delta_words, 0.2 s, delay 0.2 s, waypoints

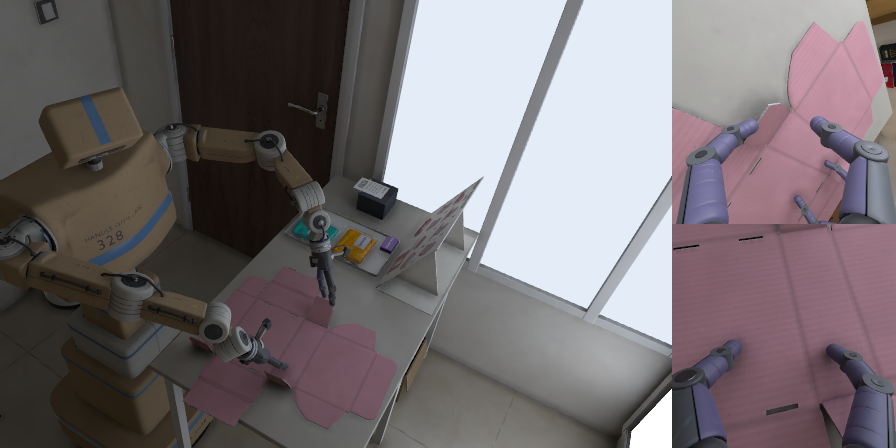R -54 1279 875, 36 81 46, 79 -1 -61, 89, tips 0 -53 146, 0 53 146. L 98 1219 1043, 22 87 -45, 28 -50 -82, 54, tips 0 36 146, 0 -35 146. Base. Camera 1297, 7 66 74, 100 -10 0

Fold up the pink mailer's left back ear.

R down 15 away 1 tipnear 1 close 15t500514500i500491501 L right 9 down 18 away 20 ccw 1 open 1t500500500i500500500 B500499500
